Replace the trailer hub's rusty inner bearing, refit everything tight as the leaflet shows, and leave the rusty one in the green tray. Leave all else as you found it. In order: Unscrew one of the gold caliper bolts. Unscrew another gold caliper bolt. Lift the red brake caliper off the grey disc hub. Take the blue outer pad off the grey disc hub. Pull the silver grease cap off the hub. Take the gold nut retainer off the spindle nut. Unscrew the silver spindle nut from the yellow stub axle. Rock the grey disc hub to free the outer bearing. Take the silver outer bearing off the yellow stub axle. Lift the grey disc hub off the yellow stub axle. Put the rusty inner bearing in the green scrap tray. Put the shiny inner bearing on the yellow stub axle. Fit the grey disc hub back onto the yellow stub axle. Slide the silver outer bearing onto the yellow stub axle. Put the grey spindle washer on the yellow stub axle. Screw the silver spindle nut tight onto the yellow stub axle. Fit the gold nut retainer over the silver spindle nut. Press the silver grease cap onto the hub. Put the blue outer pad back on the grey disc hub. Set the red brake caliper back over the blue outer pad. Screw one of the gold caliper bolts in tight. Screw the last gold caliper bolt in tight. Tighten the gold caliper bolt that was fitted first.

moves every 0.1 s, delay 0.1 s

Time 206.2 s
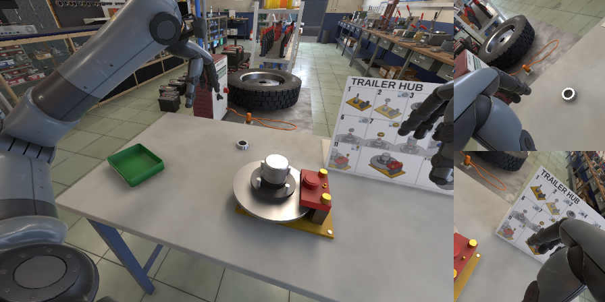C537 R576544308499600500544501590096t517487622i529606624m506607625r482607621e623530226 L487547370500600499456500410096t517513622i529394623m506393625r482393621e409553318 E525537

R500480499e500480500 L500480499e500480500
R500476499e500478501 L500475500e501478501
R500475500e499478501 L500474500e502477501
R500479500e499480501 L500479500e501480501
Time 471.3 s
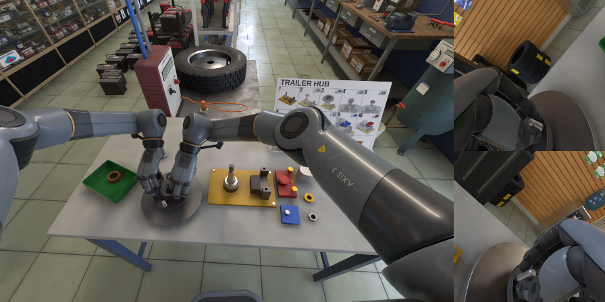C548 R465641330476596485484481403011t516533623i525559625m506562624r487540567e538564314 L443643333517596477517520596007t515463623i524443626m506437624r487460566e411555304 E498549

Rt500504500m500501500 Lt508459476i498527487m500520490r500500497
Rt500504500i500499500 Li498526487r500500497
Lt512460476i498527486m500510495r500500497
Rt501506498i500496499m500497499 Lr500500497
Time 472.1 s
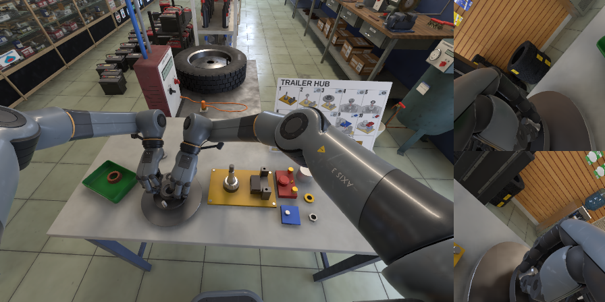C548 R466642330477596484484480403000t514541622i524557624m506557622r487540564e539564313 L442643333517596477517521596000t513461622i524445625m506445621r487459559e411555303 E498549

Rr500500497
Ri498478489m500487493r500500497 Lt513460476r500499499
Rm500487493r500500497
L503499499
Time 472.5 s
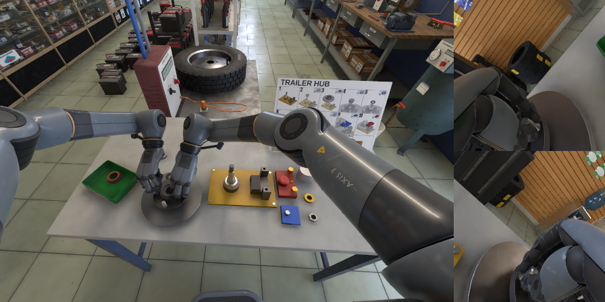C548 R466642330477596484484480403000t514541622i524557624m506557622r487540560e539564313 L442643333517596477517521596000t513461622i524445625m506445621r487458557e411555303 E498549

R499498499t510537477r500501497 L502498499
R499495500 L501495499
R499491500 L501491499
R499485499r500501499 L501486499
R499480499 L502480499t513460476i498529485m500509495r500499499
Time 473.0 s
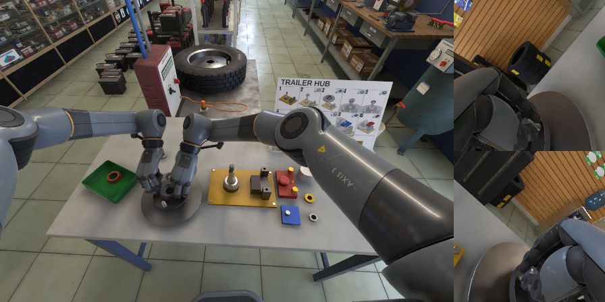C548 R466641330477596484484480403000t514542621i524558624m506556622r487541557e539563313 L443642332517596476517521596000t514460622i524444626m506445622r487458557e411554302 E498549

R500475498t509535479i498478490m500486492r500502499 L502475498t509462477i498527487m500513492
R501471497 L503472497
R501464498 L502464498
R501464498 L502464498
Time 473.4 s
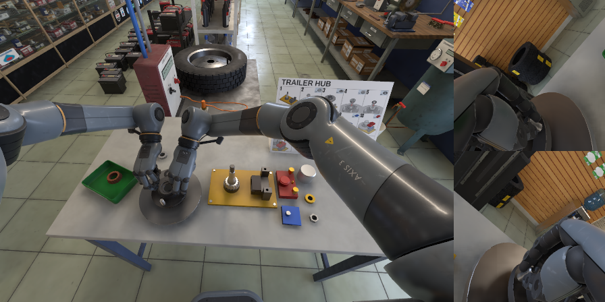C548 R466634330478596484484480403000t513544621i525559625m506556623r486543556e542557314 L443635332517596477517520596000t512458622i524443626m506445623r486457556e409549300 E498549

R501466499t510536478i498474488m500483490 L502466498
R501468498 L502469497
R500467499 L502468498
R500467498e503479500 L502468498
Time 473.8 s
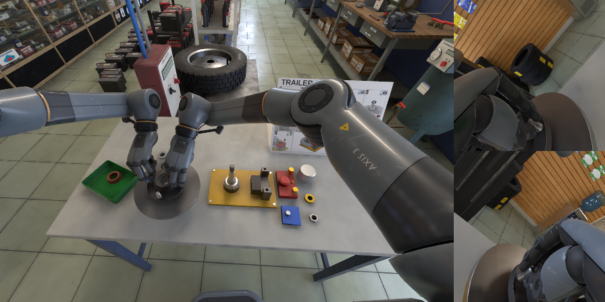C548 R466622330478596484484480403000t512544621i525559625m506557623r486543556e545550315 L443623332516596477517520596000t512458621i524442626m506445623r486457556e407543298 E498549

R501467498 L503469497
R501468498 L503470497e499486497
R504470499 L505471498e501488499
R507472500 L509473498e501491499
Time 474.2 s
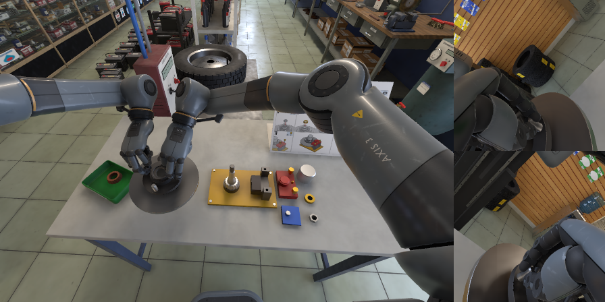C548 R466612330478596484484480403000t512545621i525560625m506557623r486543556e546543315 L443613333516596477517520596000t512458621i524442626m506445623r486457556e406538297 E498549

R512475501 L514476499500499500500e503494501
R516477501500499501500 L518478500e507494504
R520479502500498502500 L522480501500499499500e510495506
R524482503500498502500 L526483502500498499500e512496507
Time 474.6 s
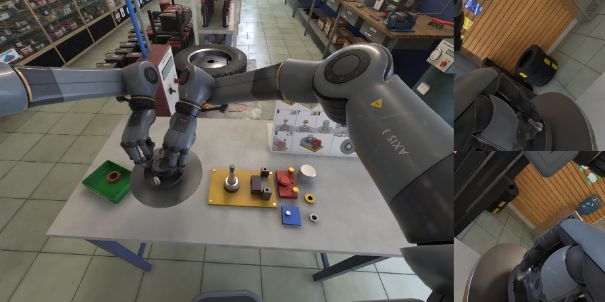C548 R472605331478596484485480403000t512545621i525560625m506556623r486543556e551538314 L448606334516596477516521597000t512458621i524442626m506445623r486457556e408536298 E498549

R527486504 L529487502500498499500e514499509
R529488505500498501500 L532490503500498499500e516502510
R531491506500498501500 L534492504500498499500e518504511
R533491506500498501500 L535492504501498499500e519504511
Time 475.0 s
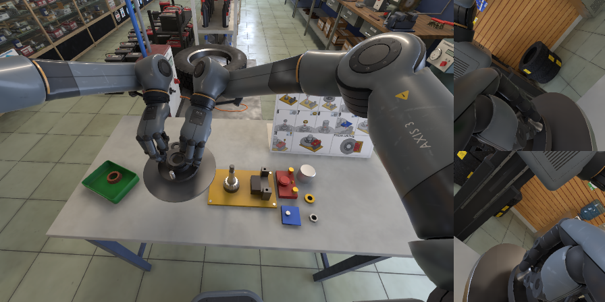C548 R483602334478596483488480403000t512545621i525560625m506556623r486543556e559536314 L460603336517596477513521597000t512458621i524442626m506445623r486457556e415537303 E498549

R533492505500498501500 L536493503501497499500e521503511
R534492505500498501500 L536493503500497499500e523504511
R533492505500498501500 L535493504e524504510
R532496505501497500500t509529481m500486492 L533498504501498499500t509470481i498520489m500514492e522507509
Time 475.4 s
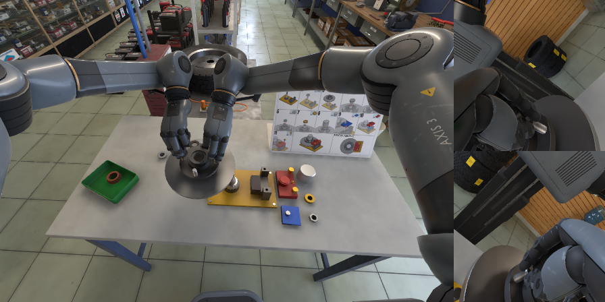C548 R497600338478596483491480402000t514551619i524551623m506554622r486543556e567534314 L474601339518596478510521597000t513450619i524452623m506445622r486457556e424539308 E498549

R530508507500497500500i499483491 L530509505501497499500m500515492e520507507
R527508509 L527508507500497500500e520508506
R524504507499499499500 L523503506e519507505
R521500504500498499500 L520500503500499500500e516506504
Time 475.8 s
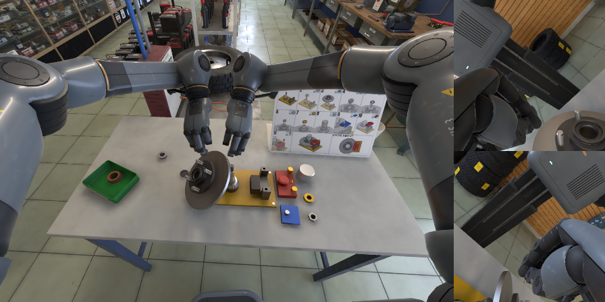C548 R510602341478596482494480402000t514551619i524551623m506555622r486543556e573534312 L487603341519596478507521598000t513450619i524453623m506444622r486457556e433542311 E498549

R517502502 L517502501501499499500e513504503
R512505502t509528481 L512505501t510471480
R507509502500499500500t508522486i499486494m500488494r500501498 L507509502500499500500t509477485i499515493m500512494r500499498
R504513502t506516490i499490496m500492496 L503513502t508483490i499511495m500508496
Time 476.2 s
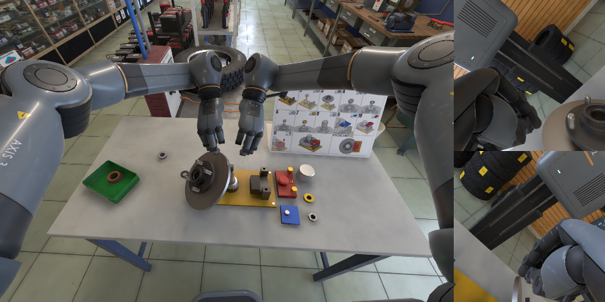C548 R516604343478596482495480402000t514551619i524551623m506555622r486543556e575535313 L493605343519596479506520598000t513450619i524453623m506444622r486457556e438545313 E498549

R501516501t504509494i499493498m500496498r500501498 L501516501t506490494i499507497m500505498r500499498
R500516499t503502497i500497499m500499500r500501498 L500517500t505497497i500504499m500501500r500499498
R500517498t502495501i500501501m500503502 L500517499t503504500i500500501m500497502
R500517499t501491502i500504502m500505503r500501500 L500517499t503508502i500497501m500494503r500499500
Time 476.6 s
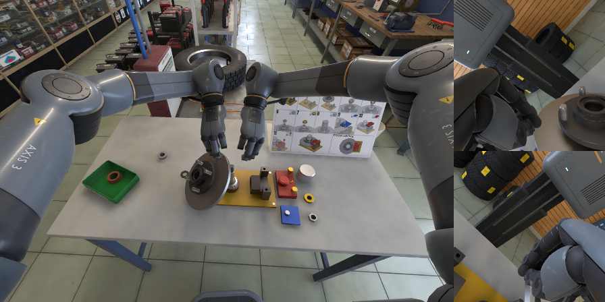C548 R517611343478596481496480402000t515548618i524552624m506556623r486544554e574539313 L494612343519596479505521598000t514453619i524451624m506444623r486456554e440549312 E498549

R500515500r500499503 L500516500t502506501m500495502r500501503
R500514500t501491502i500501501m500498501r501497513 L500514501t502510502i500495501m500499501r501503513
R500510500t500493502i500498500m500495500 L500511500i501493502m500504501
R500506500t500495502m500494500 L500506499t502507501m500505500
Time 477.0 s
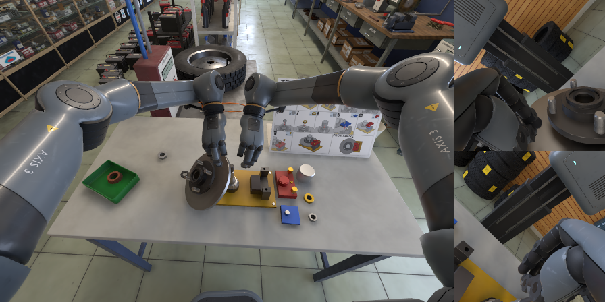C548 R517618343479596481496480402002t516539621i524556626m506558626r487541562e573543314 L494619343520596479505521598001t514463621i524451624m506439625r487459562e441552312 E498549

R500503499t500497502i500498500m500496500 L500502499t501503501i500496502m500506500r500500502
Rt501499501i500498499 Lt501502501i500498501m500506499
R500500500t501501500m500498499 L500500500
Rt501502500
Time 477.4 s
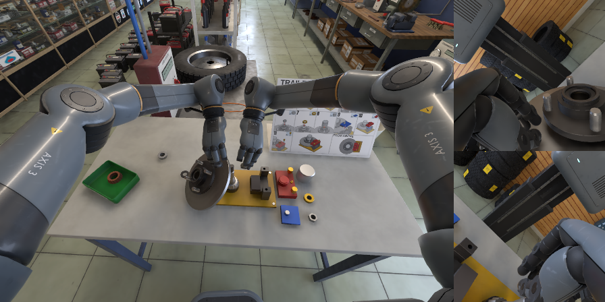C548 R517619343479596481496480402001t516535623i524551625m506553626r487540567e573543314 L494620343519596479505521598004t516468622i524447626m506447625r487460567e441553313 E498549

Lt500499501i500501500
R500494500t500497501i501514502m500509500 L497495500t500503501i501489500m500489500
R500483499t500492501i501513500m500514500 L493485500t500508501i501485499m500483500
R495476499501500498500t500488501i502520501m500517500 L487479499501500499500t500510500i502483499m500483500
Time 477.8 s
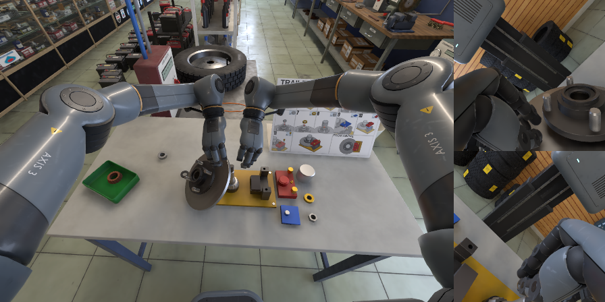C548 R517617343479596481496480402004t516534623i524554626m506557625r487540567e574542314 L493619343519596479505521598010t516469623i524442626m506442625r487460567e439551312 E498549

R487475497502500495500i501514498 L481479499501500497500t501506500i501490499m500491500
R475479496503501490500 L473484498502500492500
R464487495504501485500e465485503 L463493497503500486500
R458493493504501482500 L457502496504500482500
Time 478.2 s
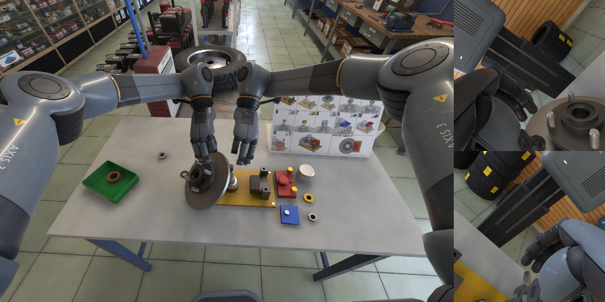C548 R510608342489598485493484401030t516524624i526570625m506571625r487540567e564535315 L484611343528594482507517598031t517477623i526429625m506430625r487460567e423546309 E498549

R457496492504501482500 L456507494504501481500e453499479
R461498491504501483500 L461512493504502481500e460505479
R466501490504501484500 L469517491504502482500e466512480
R469504489504501485500 L474521490504502484500e473512482
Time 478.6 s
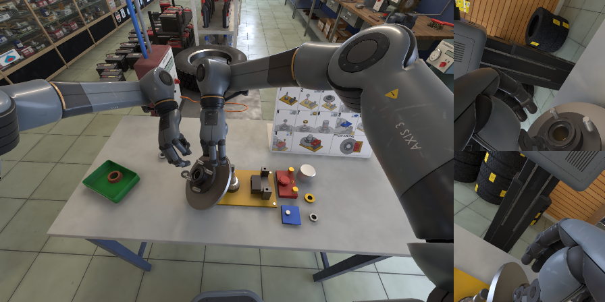C548 R494606338516598491488493401031t516523624i526571625m506571625r487540567e545535314 L468615340554583487512508599031t517477623i526429625m506430625r487460567e406548300 E498549

R469505489504502485500 L477523491503502485500e480514485
R469506489503502485500 L479525490503503485500
R470508489503502485500 L480526490503504486500
R477506491502501489500 L485519493502503489500
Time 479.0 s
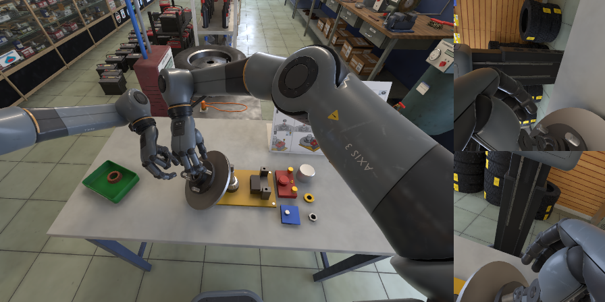C548 R480608334538592495485501401031t516523624i526571625m506571625r487540567e525543310 L458624336572569489516500599031t517477623i526429625m506430625r487460567e398555294 E498549

L494509497501501495500
R500500499 L500501499
hold
hold
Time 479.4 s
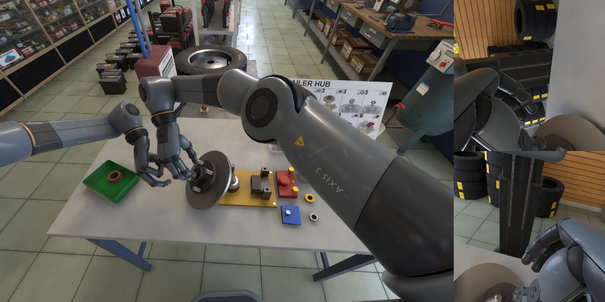C548 R476609332545589496485504401031t516523624i526571625m506571625r487540567e522546308 L456628335576563488518497598031t517477623i526429625m506430625r487460567e397556293 E498549

hold
R498500500
R498500500
L500500500
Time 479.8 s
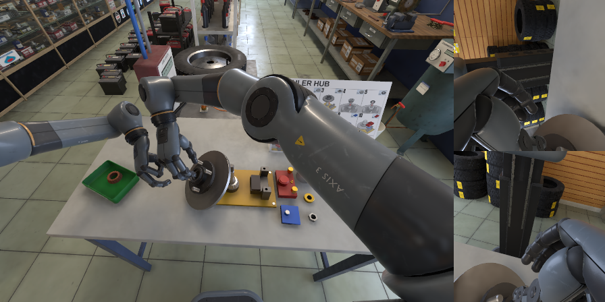C548 R476609332544590496485504401031t516523624i526571625m506571625r487540567e521546308 L456628335576564488518497598031t517477623i526429625m506430625r487460567e397556293 E498549

hold
hold
hold
R504506503501501499500e503506502 L507504503
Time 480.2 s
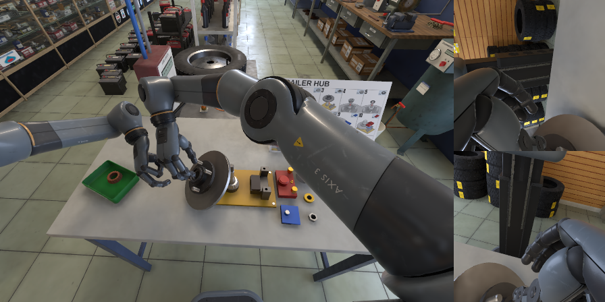C548 R476609332544590496485504401031t516523624i526571625m506571625r487540567e521547308 L455628335576564488518497598031t517477623i526429625m506430625r487460567e397556293 E498549

R508512507 L514509506
R511514509501500500500e506515504 L517511509500500499500
R511514509e506515503 L517510509
R510513507501500499500 L516510507
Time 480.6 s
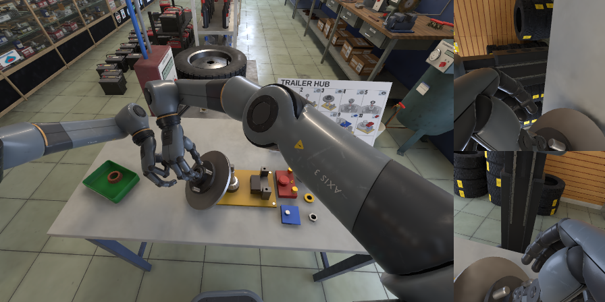C548 R479615335545589497484505401031t516523624i526571625m506571625r487540567e523553309 L461632337577563488518497598031t517477623i526429625m506430625r487460567e402560297 E498549

R509512504 L513510505
R508511503 L511510503
R508509502 L509509502
R505505501 L505506501
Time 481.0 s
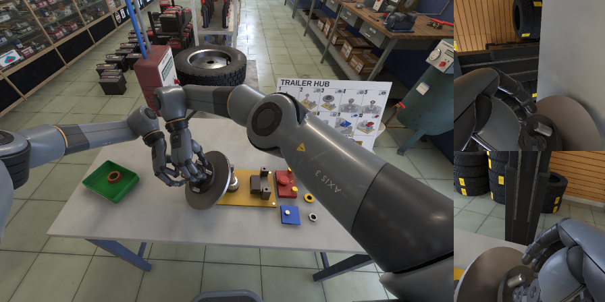C548 R483620337546589498484506401031t516523624i526571625m506571625r487540567e525555310 L467636340577563488518497598031t517477623i526429625m506430625r487460567e407564299 E498549

L502502500
hold
hold
hold
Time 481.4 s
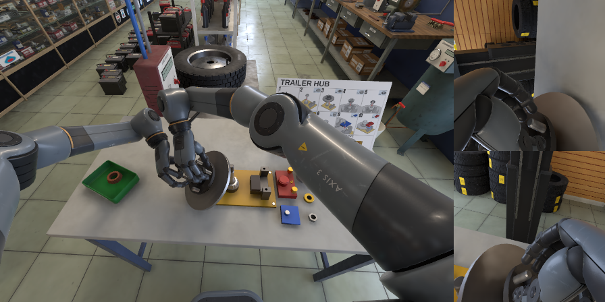C548 R484621337546589498484506401031t516523624i526571625m506571625r487540567e525555310 L468637340577563488518497598031t517477623i526429625m506430625r487460567e407564299 E498549

hold
R502500500
L501500500
R501499500 L501499500
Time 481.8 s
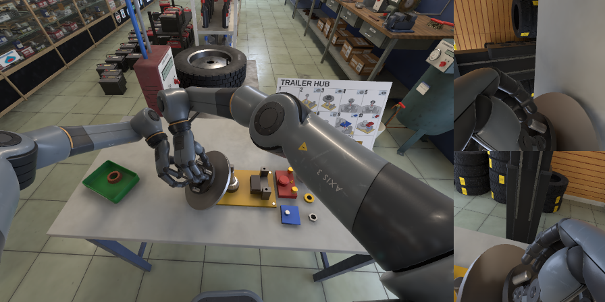C548 R484621337546589498484506401031t516523624i526571625m506571625r487540567e526554310 L467637340577563488518497598031t517477623i526429625m506430625r487460567e407564299 E498549

hold
hold
hold
R501502501 L502502500
R503504501 L503505501
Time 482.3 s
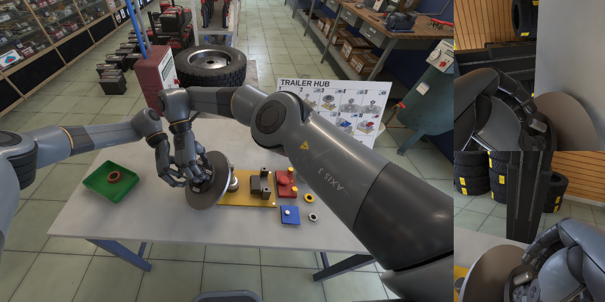C548 R484621337546589498484506401031t516523624i526571625m506571625r487540567e526555310 L468637340577563488518497598031t517477623i526429625m506430625r487460567e407564300 E498549

R504505501 L504506501
R503505501 L504505501
R503505501
Rt500499500 Lt501501501
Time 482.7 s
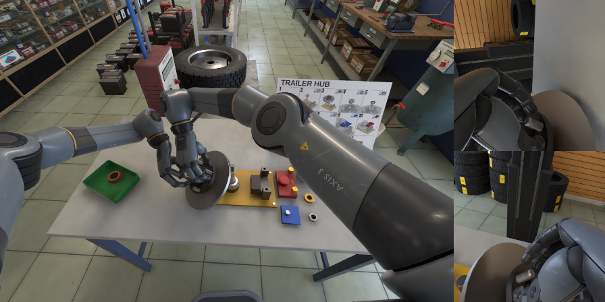C548 R485622338546589498484506401031t516523624i526571625m506571625r487540567e527555311 L469638341577563489517496598031t516477623i526429625m506430625r487460567e409566301 E498549

Lt502501501
Rt500506500i500495500m500494500 L504503499t502496501i500504500m500505500
Rt500505500 Lt501495500
Rt501506500i500495500m500494500 Lt501494500i500504500m500506500
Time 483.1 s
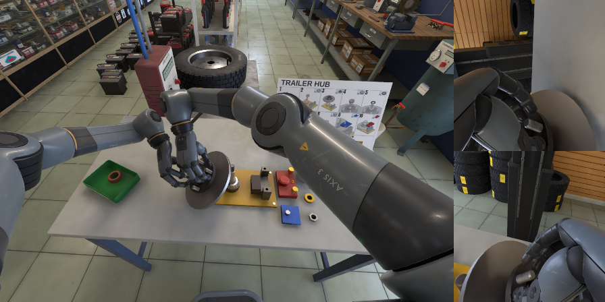C548 R486622338546589499484507401027t516525624i525568625m506568625r487540567e527555311 L469638341577563489517496598028t516477624i526431625m506432625r487460567e408565300 E498549

Rt501505500i500495500m500494500 Lt501494500i500505500m500506500
R504503499t501505500i500495500m500494500 Lt502494500m500506500
Rt501506500i500495500m500499500 Lt502494500i500505500m500500499
R503503500t502506500i500495500 Lt502493499i500505500m500499499
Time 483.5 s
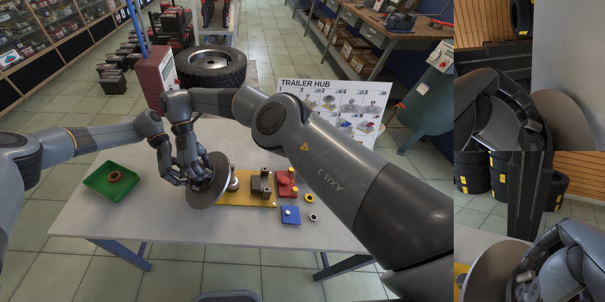C548 R486622338546589498484506401016t515529624i525562625m506561625r487540567e527555311 L469639341577563489517496598018t515472624i525437625m506438625r487460567e409566300 E498549

Rt502507500i500495500 L504502499t501493500i500505500
Rt502507500i499495500 Li500505500
Rt501507500 Lt501495500i500505500
Rt501503499i500498499m500498499 Lt502494500i500501500
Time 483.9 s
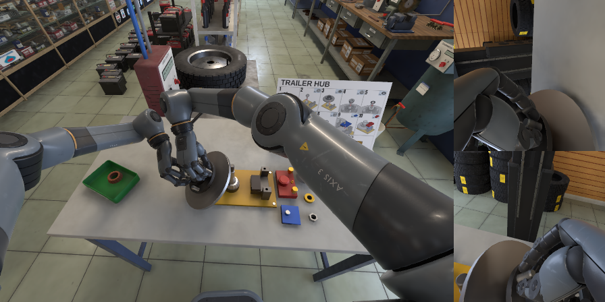C548 R486622338546589498484506401009t515534624i524557625m506563625r487540567e527555311 L469639341577563489517496598011t515466624i524442625m506436624r487460567e408566300 E498549

Rt504522491i499489495m500488495r500500498 Lt502493499
Rt507539478i498479489m500480489r500500497 Lt503489496i499508497m500505498
Rt510549466i498472485m500475485r500500497 Lt505470486i498519493m500514494r500500497
Rt512546468m500477487r500500497 Lt509456472i498528486m500523488
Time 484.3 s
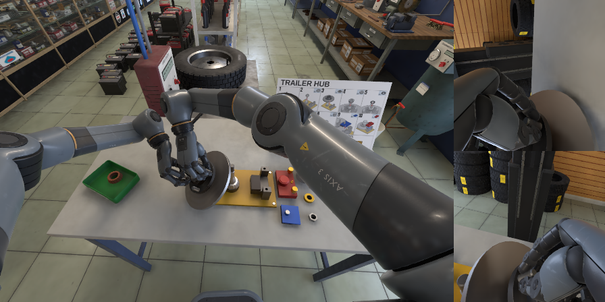C548 R486622338546589498484506401000t513540622i524556624m506555622r487541565e527555311 L468639341577563489517496598006t515462623i525442625m506436624r487460567e408566300 E498549

Ri498471484m500485491r500500497 Lt511454468i498530484m500524486r500500497
Rt514543470m500485492r500500497 Lt513455469i498530483m500517491r500500497
Rr500500497 Lm500515492r500500497
Li498531483r500500497
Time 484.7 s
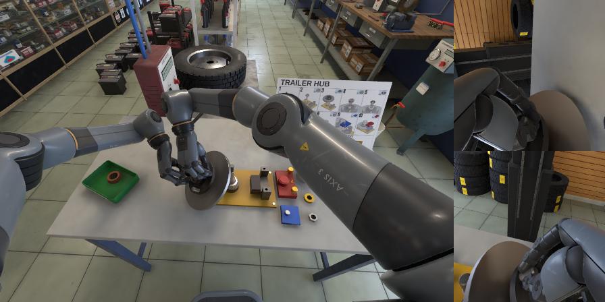C548 R486622338546589498484506402000t512541621i524557624m506554622r487541561e527555310 L469639341577563489517497598000t512459622i524444625m506445621r487460562e409566300 E498549

Ri498470483r500501497 Lr500500497
hold
R500501499 Lt514456469r500499498
R500500499t515543470m500486492r500501499 L503500499
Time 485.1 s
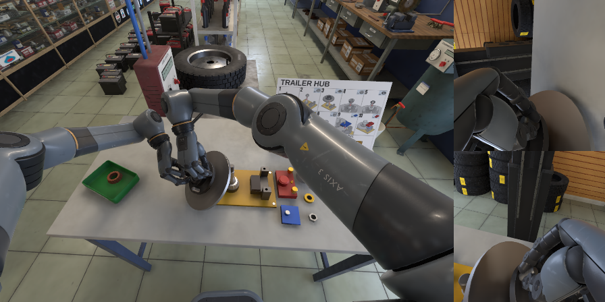C548 R486622338546589497484506402000t512541621i524557624m506554622r487542558e527555310 L469639341576563489517497598000t512459622i524444625m506445621r487459559e409566300 E498549

R501499499 L502498499
R501497500500499502500 L502496498500500501500i497532482r500499499
R501494500500500503500 L502493498500500502500
R502491499500500504500 L502489498500500502500
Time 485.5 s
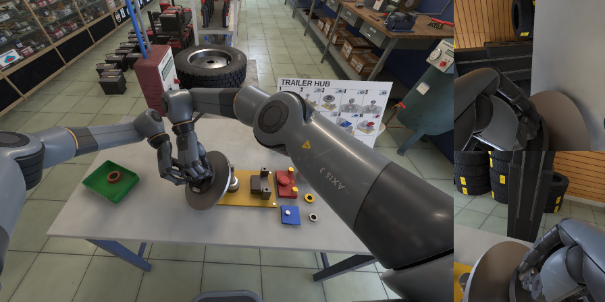C548 R486622337544590497484505401000t513542621i524557624m506554622r486542557e528554311 L469639340575565488517498598000t512458622i524443625m506444622r487458557e409565300 E498549

R503489499500500504500 L502486499500500502500
R503487500500500504500i498469482 L502483499500500503500
R503487499499500503500 L503485498t515458470i497534480r500499499
L503485498500500500500
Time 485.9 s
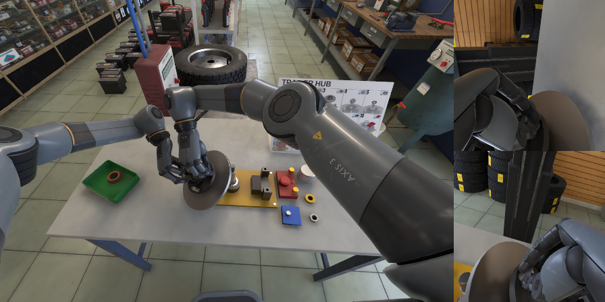C548 R487620337540592497484503401000t513542621i524557625m506555623r486542557e532551312 L468636340572569488517499598000t512458621i524442625m506444622r486458557e408562299 E498549

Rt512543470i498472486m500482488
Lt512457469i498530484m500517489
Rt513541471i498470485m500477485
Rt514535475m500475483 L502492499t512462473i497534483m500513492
